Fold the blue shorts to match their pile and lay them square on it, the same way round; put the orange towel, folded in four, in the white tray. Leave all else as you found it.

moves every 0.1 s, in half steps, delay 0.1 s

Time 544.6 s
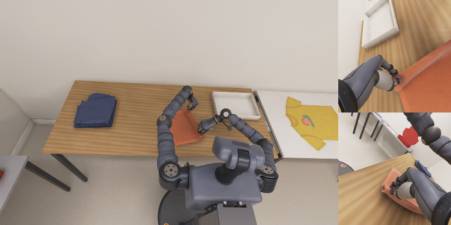C554 R577772410476597492410475465000t513538626i521552626m503553625r487548622l472549609e668744376 L560772465477597493408476469003t518468624i521451625m508451625r487453621l472451609e507720396

R522520505499500504500 L520522506
R519520504e512502489 L520520506501500504500
R519522504498500502500 L518520506501500504500
R517522504499500504500 L517520504499500504500
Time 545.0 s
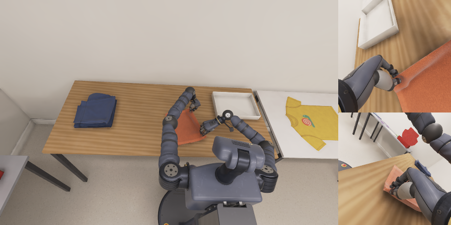C554 R581777411474596491410473465000t513538626i521552626m503553625r487548622l472549609e670746373 L564777466475597492409474469003t518468624i521451625m508451625r487453621l472451609e516721396

R517522502497500505500 L515522505499500504500
R517520502499502504500m502488494 L515520503499500504500
R510512500 L509512502
R502504500
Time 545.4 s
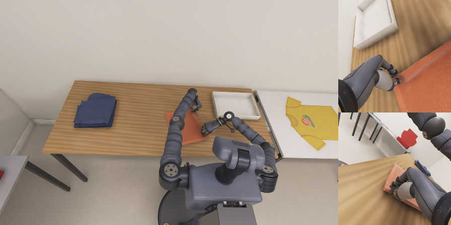C554 R585781412471595490411469466000t513538626i521552626m503554626r487548622l472549609e671748370 L568782467472596491409471469003t518468624i521451625m508451625r487453621l472451609e527721396

hold
hold
L500500500
hold
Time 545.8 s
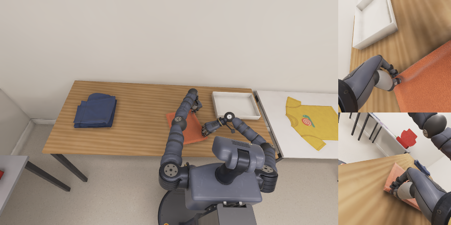C554 R585782412471595491411469466000t514538626i521552626m504554626r487548622l472549609e672748370 L568782467472596491409471469003t518468624i521451625m508451625r487453621l472451609e529720395

Rt506536482i498481491m500492495r500502500l499503501 Lt501466485i498517492m497508496r500496501l499497501
R500498498t503513494i499498498m500504499r500510500l498513501 Lt499486495i499499498m497495499r500489501l498488502
Rt502489498i500515499m500512499r499520500l499520501 Lt497505499i500482500m497481500r499479502l499481501
Rt502482499i500518500m500517500r500523501l501520499 L500498500t497511500i500478500r500481500l501481500
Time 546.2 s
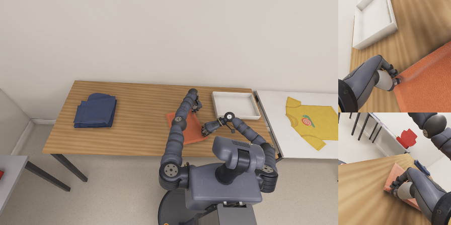C554 R585782412471595491411469466001t513538625i521554626m504555625r487552623l471553610e672748370 L568782467472596491409471469004t518468624i521449626m505449625r487449622l471447610e529720395

Rt502479500i500519499m500516501r501514499 Lt497515501i500480499m499483500r501488499l501488499
Rt500488500i500509499m500508500l502507499 Lt499509501i500490500r501493499l502493499
Rt500497500i500502499m500502500 Lt500502500i500498500m500496500l501496499
Rt500501500i500499500
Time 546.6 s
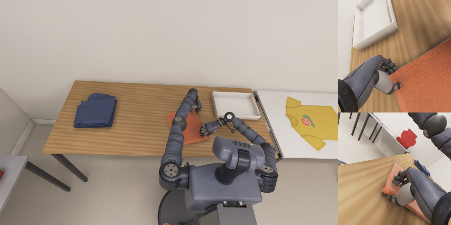C554 R585782412471595491411469466039t515520624i521573625m504573625r488572622l472573609e672748370 L568782467472596491409471469038t515480624i521426625m504428625r488430622l472428610e529720395

Li500502500
hold
R500498500 L500498498
hold
R498496500 L498498500
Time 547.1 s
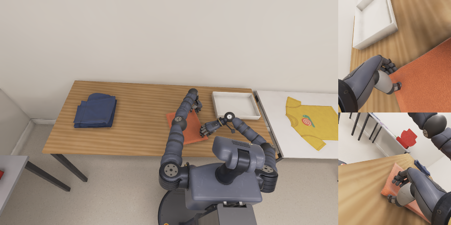C554 R585782412471595491411469466037t516521624i521572625m504573625r488572622l473575609e672748370 L568782467472596491409471470036t515479624i521428625m504428625r487428622l473425609e528720395

hold
R500498500 L500496500
R500498500
L500498500
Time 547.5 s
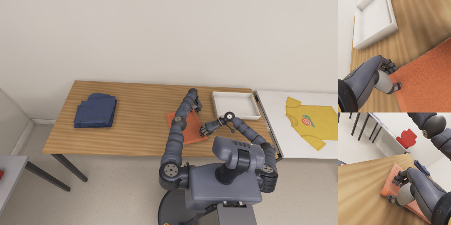C554 R585781412471595491411469466037t516521624i521572625m504573625r488572622l473575609e672748370 L568782467472596491409471469036t515479624i521428625m504428625r487428622l473425609e528720395

R500498498 L500498500
R500498498
R500498500
hold
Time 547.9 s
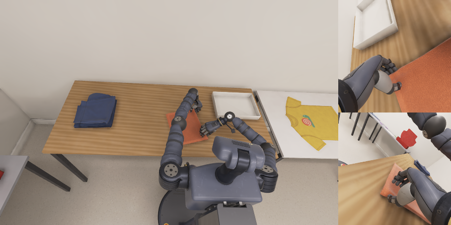C554 R585781412471595491411469466037t516521624i521572625m504573625r488572622l473575609e672748370 L568781467472596491409471469036t515479624i521428625m504428625r487428622l473425609e528720395

hold
R500494500 L500492500
R500486500 L500486500
R500480500 L500480498
R500478500 L500478498
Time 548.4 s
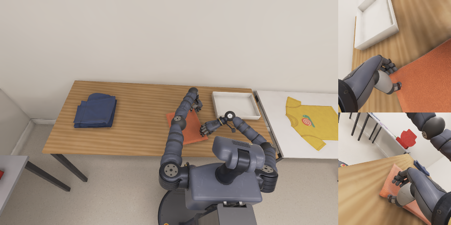C554 R585779412471595491411469466037t516521624i521572625m504573625r488572622l473575609e672747371 L568779467472596491409471469036t515479624i521428625m504428625r487428622l473425609e528719396

R500478500 L500478500
R500480500 L500480500
R502482500 L500482500
R502484498 L500484500
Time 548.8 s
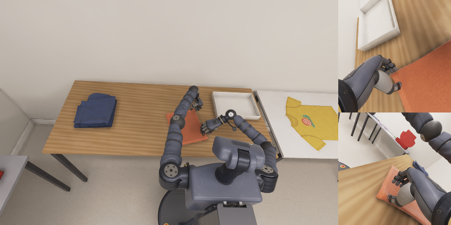C554 R585774412470595491411469466037t516521624i521572625m504573625r488572622l473575609e672746371 L568775467472596491409471469036t515479624i521428625m504428625r487428622l473425609e526718396

R500490498 L500490498
hold
hold
hold
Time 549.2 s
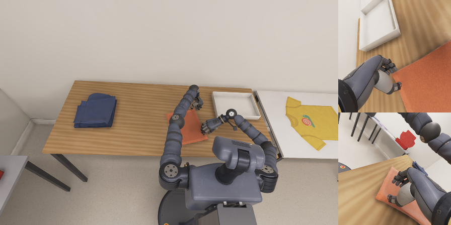C554 R585772412471595491411469466037t516521624i521572625m504573625r488572622l473575609e673745372 L568773467472596491409471470036t515479624i521428625m504428625r487428622l473425609e525717396

R485496497500500498500t499503500i500497500m500496500r500496500l500496500 L485496497500500498500t500497500i500504500m500504500r500503500l500504500
R470492492501502496500t499504500i500496500 L472490494501500496500t500496500i500502500m500501500e440502507
R461488488501502494500t500504500r500497500 L461488492503502493500t501483496i500508498m500504499e426500506
R458488487502502491500t501508499i500496500 L459488491503502493500t500499500i500501500m500501500
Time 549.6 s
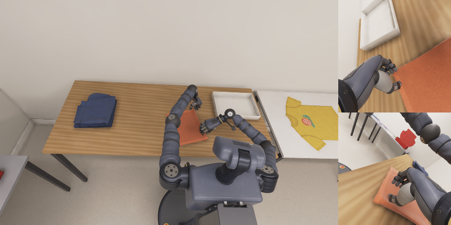C554 R581771411473596491410471467031t515524624i521569625m504569625r488569622l473571609e671745373 L564772467474596492409472469031t515476624i521430625m504430625r488430622l473429609e518717397

R458490487502502491500t500501500i500499500 L459490489501502494500t501489498i500507499m500504500
R456492487502504491500t500506499i500497499m500497499e480488521 L459490489501500494500t500506502i500498501m500500501
R454492486502504491500t500497501i500501500m500499500e477486524 L452492488502500491500t500495500i500502500m500502500
R447492485502504491500 L448492487502502491500t499507502i500496501m500499500
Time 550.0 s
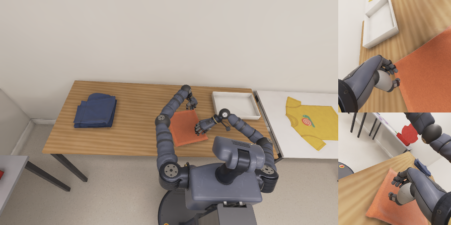C554 R572769409479598493408478469023t515529623i521566625m504567625r488569622l473571609e667743377 L555769464478597494407477470021t516469623i521434625m504432625r488431622l473429609e503718396

R445494484502504491500 L446494486502502491500
R443496484502504491500t500499500m500501500 L446496486502502491500
R443498484502502491500 L444498486502502491500
R441500484502500491500 L442500486502502491500
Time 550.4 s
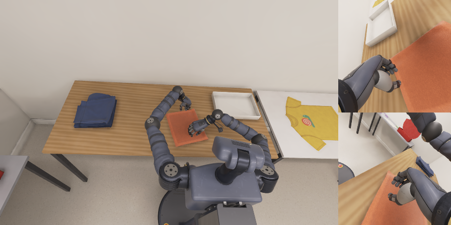C554 R560769405486599495406485471028t515525624i521568625m504568625r488569622l473571609e659741382 L544768461485599496406484471027t515474625i521432625m504432625r488431622l473429609e489721393

R441504484502500491500 L442502486502500491500
R443504484503500493500 L446506486500500492500
R446506486503500493500 L447508485500500492500
R450508487503500493500 L449510485501500494500e455506471
